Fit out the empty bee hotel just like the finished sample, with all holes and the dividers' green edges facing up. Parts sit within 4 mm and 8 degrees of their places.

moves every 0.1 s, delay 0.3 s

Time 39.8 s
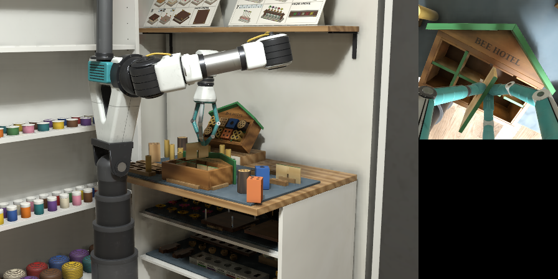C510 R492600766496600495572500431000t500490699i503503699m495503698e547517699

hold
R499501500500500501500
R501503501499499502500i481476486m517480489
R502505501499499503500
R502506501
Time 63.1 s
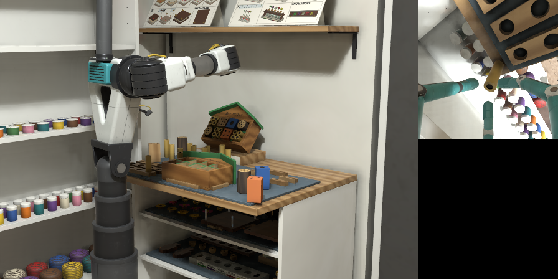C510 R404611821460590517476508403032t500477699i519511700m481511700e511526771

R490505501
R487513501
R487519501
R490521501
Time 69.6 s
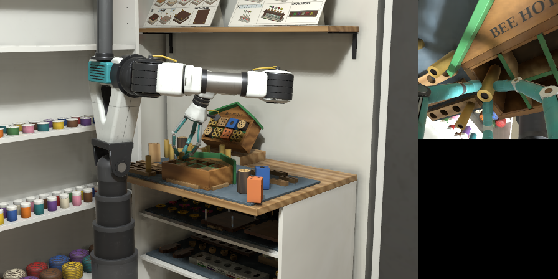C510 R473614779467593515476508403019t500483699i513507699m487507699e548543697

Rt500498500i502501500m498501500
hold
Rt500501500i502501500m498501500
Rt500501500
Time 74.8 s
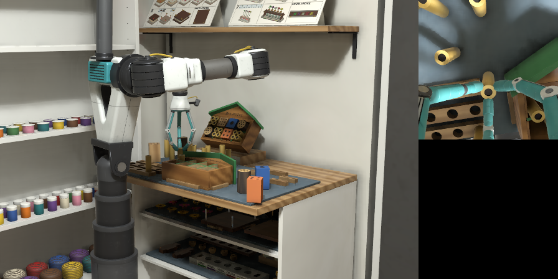C510 R470607803500600500512500401017t500485699i513508699m487508699e535525743

R514468455500509499500
R519487441499512500500e522491444
R520498439499513500500
R515506453499511500500
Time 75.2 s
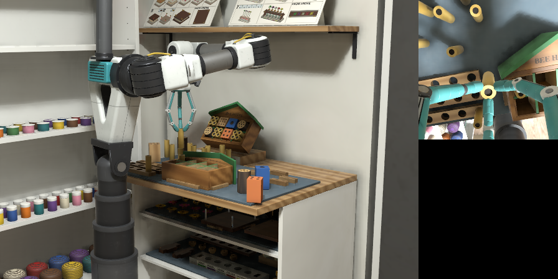C510 R472590797501600500508500400017t500485699i513508699m487508699e537516737

R508512470499508500500
R503511486
hold
hold
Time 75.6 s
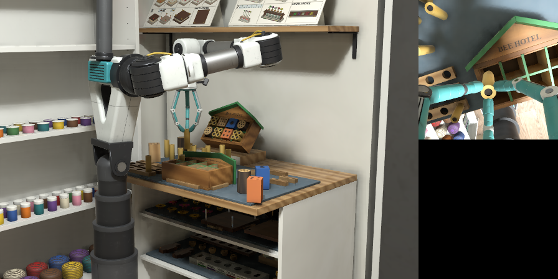C510 R478590781500600500496500400017t500485699i513508699m487508699e543516721

R498500500m513491495
hold
hold
R499504500
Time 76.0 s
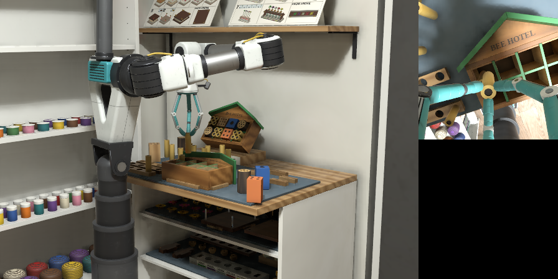C510 R479592780500600499494499400017t500485699i513508699m487507699e543517720

R500510500
R500520500
R500527500
R499532497
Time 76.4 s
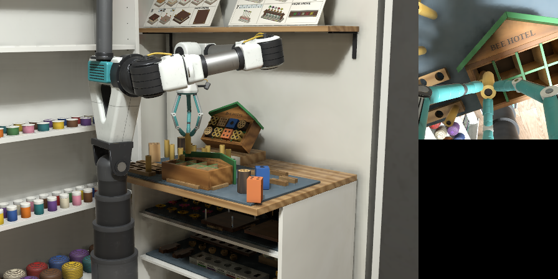C510 R479593780500600499494499400017t500485699i513508699m487507699e543517721

R497532494
R493529490
R491524489
R491519492
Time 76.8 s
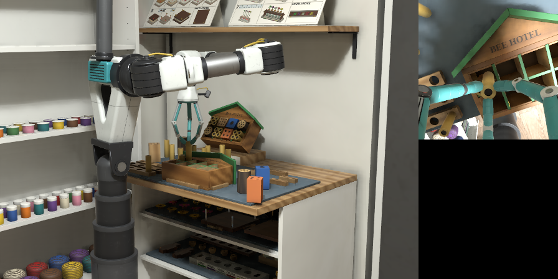C510 R479603779500600499494499400017t500485699i513508699m487507699e544523721

R494515495t500507498i490495497m510493496
R497510498t500502499i497498499m503498499
R498506500t500499500i501500500m499500500
Rt500499500i501500500m499501500
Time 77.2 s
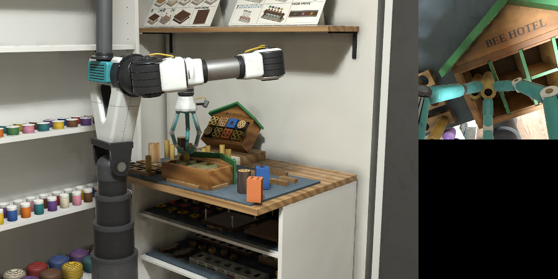C510 R477610776500600499494499400017t500485699i513508699m487507699e545527721

Rt500498500i502501500m499501500
R499500500t500498500i502501500m498501500
Rt500498500
Rm498501500
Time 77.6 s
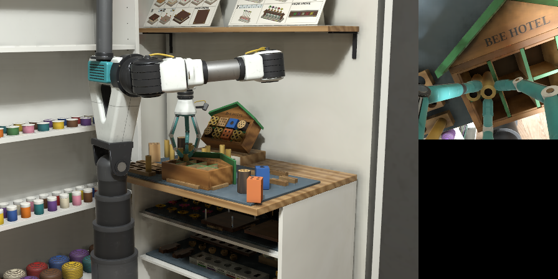C510 R477611776500600499494499400021t500483699i515509699m485508699e545528721

Rt500499500i501501500
R498498500i501501500m499501500
R498494500t500499500
R496488501i501500500
R487483504500501499500e497487509
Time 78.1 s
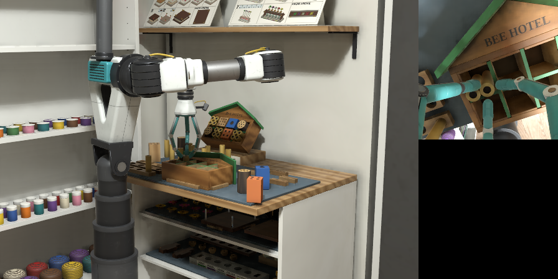C510 R477612776500600499494499400026t500481699i517510699m483509699e545528721

R475481508500503500500t500498500i502501500m498501500e490486524
R459484514500505500500
R446490518500507500500
R438495520500508500500
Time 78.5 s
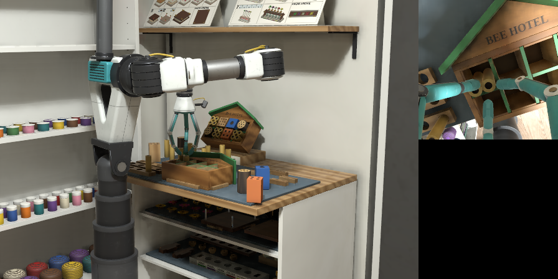C510 R474608777500600500493500400028t500480699i518510699m482510700e543525724

R436499521500508500500
R438502520500507500500
R445506518500507500500
R459510512
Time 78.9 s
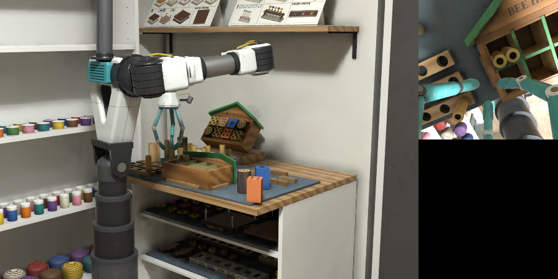C510 R457605782501600499485499401031t500478699i519511699m481511700e535523743

R474512507501504501500
R487509503
R494505501
hold
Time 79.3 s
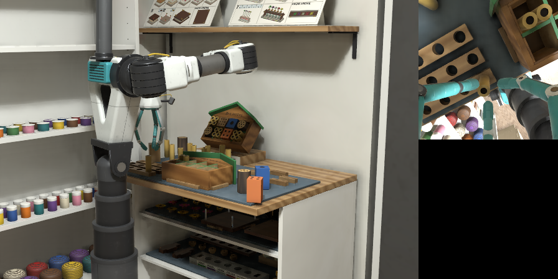C510 R443608787501600499479499402031t500478699i519511699m481511700e525524758

hold
hold
R499505501
R498510501
R498515501
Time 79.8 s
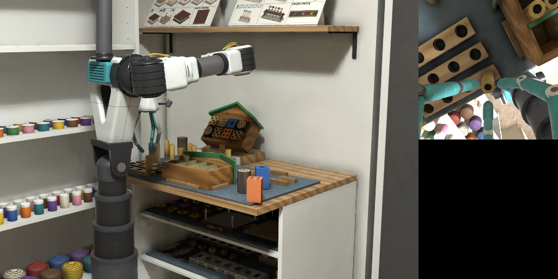C510 R441609787500600500478500402031t500478699i519511699m481511700e524525758

R498515501t500501501i498499500m503499500
R499512500t500504501i496498500m505498500
R499507500t500504500
Rt500506500i496498500m504497500
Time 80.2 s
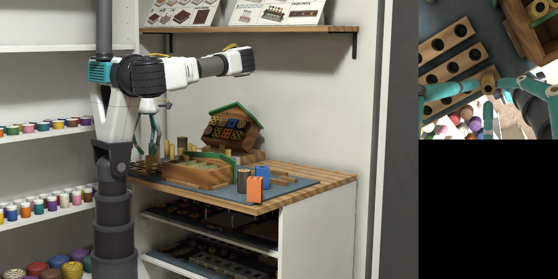C510 R441613787500600500478500402031t500478699i519511699m481511700e524527759

Rt500506500i496498500m504497500
Rt500505500i496497500m504497500
Rt500502499i497498499m503498499
Rt500506497i492495496m509495496
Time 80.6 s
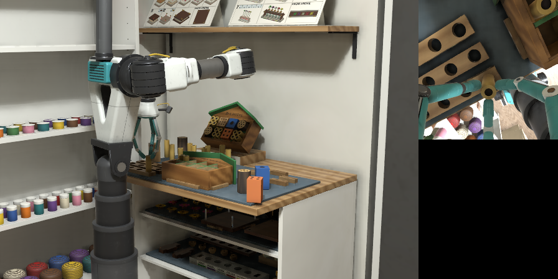C510 R441615787500600500478500402021t500484700i515509699m486508700e524528759

Rt500510496i487492495m514492494
R498499500t500511496i486492495m514492494
R498494500
R498486500
